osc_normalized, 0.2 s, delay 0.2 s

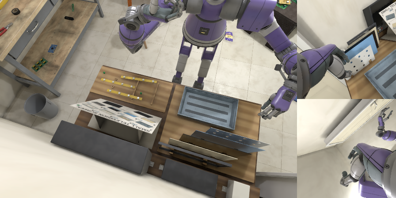R 363 -136 1511, -13 33 93, 33 90 -27, 32, tips 16 15 108, 16 79 110, 6 44 74, -10 40 66. L 458 347 1086, 23 -14 -96, -95 18 -26, 30, tips 15 -25 124, 23 -70 126, 7 -70 125, -10 -40 67. Camera 836 -28 1853, -34 -18 -92, -31 95 -7

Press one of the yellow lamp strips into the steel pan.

[0.086, -0.293, -0.003, 0.294, 0.149, 0.079, 0.34, 0.000, 0.000, 0.000, 0.000, 0.000, 0.000, 0.000, 0.000, 0.000, 0.000, 0.000, 0.000, 0.002, 0.016, -0.117, 0.065, 0.005, -0.044, 0.38, 0.000, 0.000, 0.000, 0.000, 0.000, 0.000, 0.000, 0.000, 0.000, 0.000, 0.000, 0.000]
